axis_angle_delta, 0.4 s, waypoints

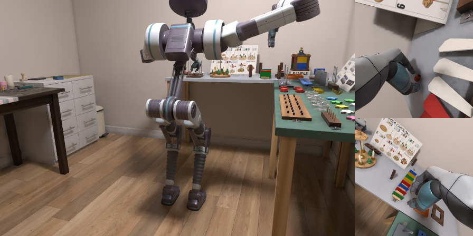R 548 -519 1058, 0 0 -100, 100 8 0, 24, tips 21 36 153, 34 80 154, 9 80 154. L 971 192 828, 28 46 -84, -86 52 0, 21, tips 22 -29 153, 23 -87 155, 8 -55 93. Base. Camera -1492 -495 1032, 91 32 -26, 33 -94 -2

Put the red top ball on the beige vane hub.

right position: 0.0 0.0 0.0; gripper: 2.5; thumb: 0.0 0.0 0.0; index: 0.0 0.1 0.0; middle: 0.0 0.1 0.0
left position: 0.3 0.4 0.1; rotation: -0.86 0.52 -0.01 27.8; gripper: 2.0; thumb: 0.0 0.0 0.0; index: 0.0 0.0 0.0; middle: 0.0 0.0 -0.1
base: 0.0 0.0 0.0
